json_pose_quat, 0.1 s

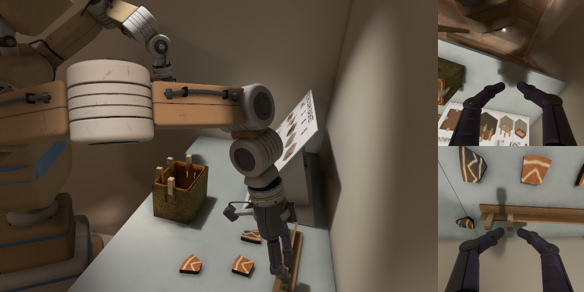R 502 -516 73, 26 -23 -94, 66 75 0, 21, tips 0 -20 146, 0 18 146. L 424 66 162, 15 0 -99, 23 97 3, 20, tips 0 19 146, 0 -18 146. Base. Camera 217 -835 495, 36 84 -41, 93 -37 6
{"right": {"position": [0.502, -0.516, 0.073], "rotation": [0.163, 0.348, 0.921, -0.062], "gripper": 0.021, "thumb": [0.000, -0.020, 0.146], "index": [0.000, 0.018, 0.146]}, "left": {"position": [0.424, 0.066, 0.162], "rotation": [0.073, 0.116, 0.990, 0.008], "gripper": 0.020, "thumb": [0.000, 0.019, 0.146], "index": [0.000, -0.018, 0.146]}, "base": [0.000, 0.000, 0.000]}

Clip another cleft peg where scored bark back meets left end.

{"right": {"position": [0.503, -0.515, 0.061], "gripper": 0.019, "thumb": [0.000, -0.017, 0.146], "index": [0.000, 0.016, 0.146]}}
